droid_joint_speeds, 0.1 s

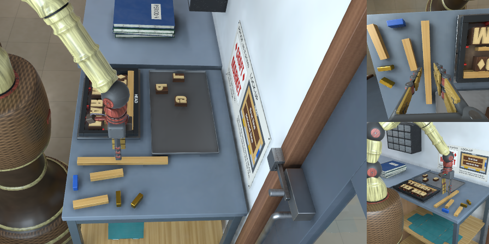R joints 28 12 37 95 0 36 -29, 493 -248 71, 0 0 -100, -2 100 0, 35. Torso joints 253. Base. Camera 573 -1047 1197, 10 63 -77, 99 -5 9

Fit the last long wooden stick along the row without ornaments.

[-0.02, 0.18, 0.03, -0.13, 0.00, -0.08, 0.02, 0.73, 0.000, 0.000, 0.000, 0.00]
